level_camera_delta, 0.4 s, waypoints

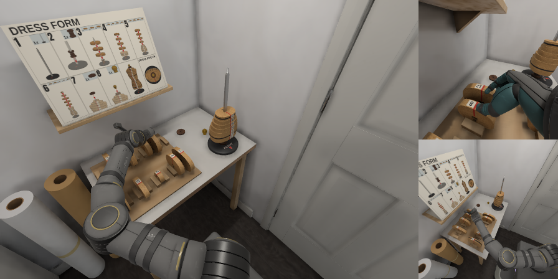R -294 593 672, -44 76 48, 74 0 68, 16, tips 13 19 104, 13 59 105, 6 36 62. Base. Camera 718, 0 67 74, 100 0 0

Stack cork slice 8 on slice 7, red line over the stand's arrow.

R491531511500500501499t501500500i500500500m500500500 B500500500
